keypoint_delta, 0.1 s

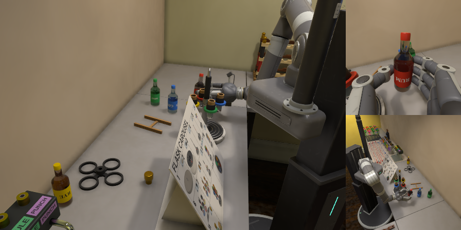R 158 528 1252, -96 10 26, 28 27 92, 42, tips 0 -33 175, 30 32 178, 0 32 178, -30 33 178. Base. Camera 660, 2 47 88, 100 -3 0

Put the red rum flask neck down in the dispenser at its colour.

R491479514504487493486502458t500542480i500475492m500475492r500475492 B500500500
